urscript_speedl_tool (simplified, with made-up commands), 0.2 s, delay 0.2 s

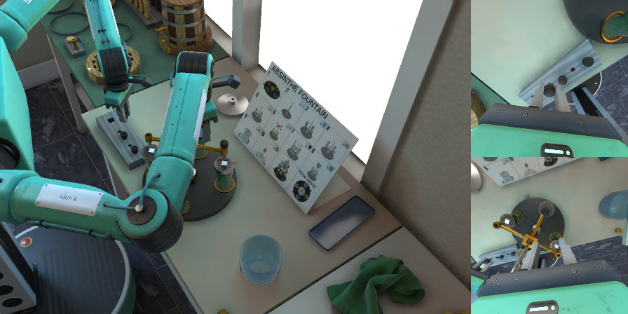R -76 892 852, 3 100 1, 46 -1 -89, 41. L -339 1069 1089, 0 100 -1, -26 -1 -97, 22. Base. Camera 1174, 1 76 65, 100 -1 0

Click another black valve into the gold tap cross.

right: speedl(in_tool([-0.213, -0.012, -0.091, 0.02, 0.08, 0.20]), a=5)
right: rq_move(161)
left: speedl(in_tool([0.132, -0.050, -0.077, 0.00, 0.00, 0.00]), a=5)
left: rq_move(230)
set_base([0.000, 0.000, 0.00])
